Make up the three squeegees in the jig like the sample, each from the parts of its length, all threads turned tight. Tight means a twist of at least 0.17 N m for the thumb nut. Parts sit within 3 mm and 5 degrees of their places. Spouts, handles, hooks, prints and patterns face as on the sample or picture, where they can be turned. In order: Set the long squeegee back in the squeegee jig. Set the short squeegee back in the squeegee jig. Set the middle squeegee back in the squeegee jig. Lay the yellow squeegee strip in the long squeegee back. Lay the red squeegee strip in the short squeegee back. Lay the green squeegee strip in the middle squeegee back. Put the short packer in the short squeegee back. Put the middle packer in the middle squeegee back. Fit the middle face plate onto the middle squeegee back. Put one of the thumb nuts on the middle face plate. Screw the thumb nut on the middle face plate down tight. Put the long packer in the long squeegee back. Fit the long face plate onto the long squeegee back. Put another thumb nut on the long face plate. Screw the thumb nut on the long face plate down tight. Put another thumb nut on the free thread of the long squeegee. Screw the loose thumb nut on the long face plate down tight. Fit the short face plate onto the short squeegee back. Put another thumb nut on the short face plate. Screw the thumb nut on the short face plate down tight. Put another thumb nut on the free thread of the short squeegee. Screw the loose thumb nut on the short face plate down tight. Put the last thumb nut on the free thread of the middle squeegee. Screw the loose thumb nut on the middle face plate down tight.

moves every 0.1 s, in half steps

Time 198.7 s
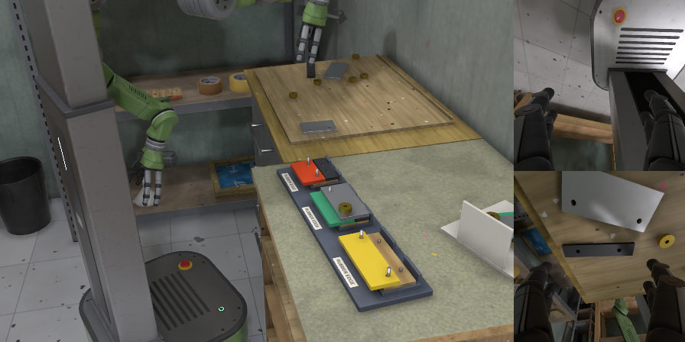C530 R529633650474597501493500400126t518423646i518577645m482577645r482424645e496569589 L397729616464591478553500415126t518574647i518426647m482426647r482574647e375613608

R500504497e501510501 Le489510495
R501512499
R501522499
R501526499
R500536497
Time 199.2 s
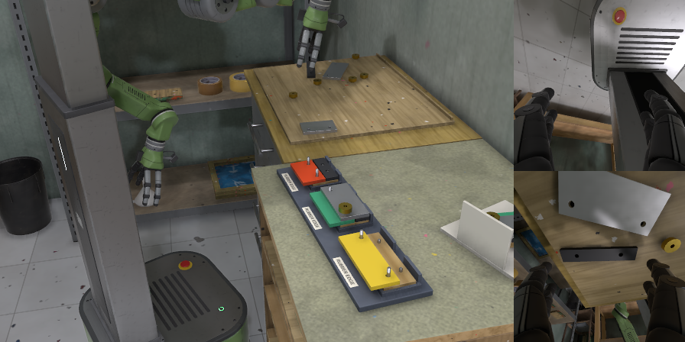C530 R529638650474597501493499400126t518423646i518577645m482577645r482424645e497571590 L397729616464591478553500415126t518574647i518426647m482426647r482574647e374614608

R499534499
R499526499
R499518499
hold
hold
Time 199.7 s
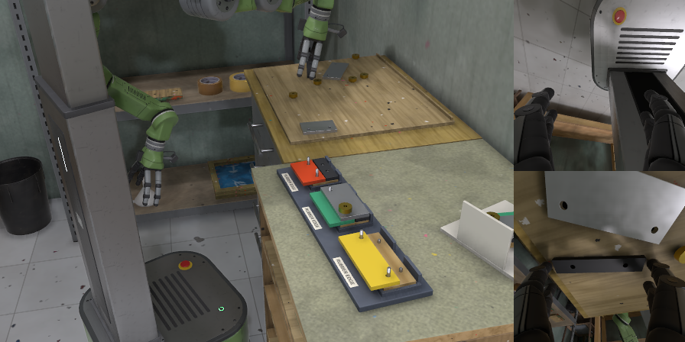C530 R530644650474597501493500400126t518423646i518577645m482577645r482424645e497574590 L397729616464591478553500415126t518574647i518426647m482426647r482574647e374614608

hold
Rt501505501i500496501m500498501r500502501
Rt500508501i500494501m500492501r500507501
Rt500507501m500490501r500510501
Rt500505501i500493501m500493501r500507501
Rt500502501i500496502m500498501r500502501
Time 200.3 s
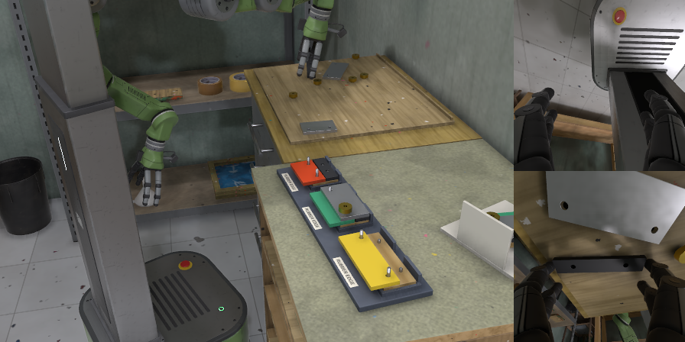C530 R530644650474597502493500400126t518428646i518572646m482567647r482432646e497574590 L397729616464591478553500415126t518574647i518426647m482426647r482574647e374614608

Rt500505502i500491503m500496502r500504502
Ri500492503
R497490497t500506502m500495502r500506502
R497478497m500497501
R499460499
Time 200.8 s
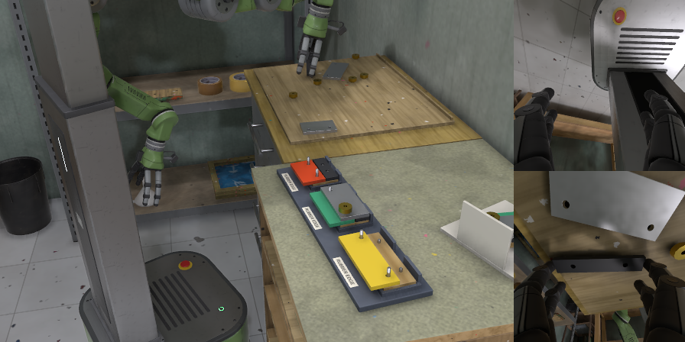C530 R529641650474597501494500400126t518429647i518571646m482563649r482437649e497573590 L397729616464591477553500415126t518574647i518426647m482426647r482574647e374615608

R500450497
R503448489500504500500
R504454476500508500500
R509468453500516500500
R515482426500526500500
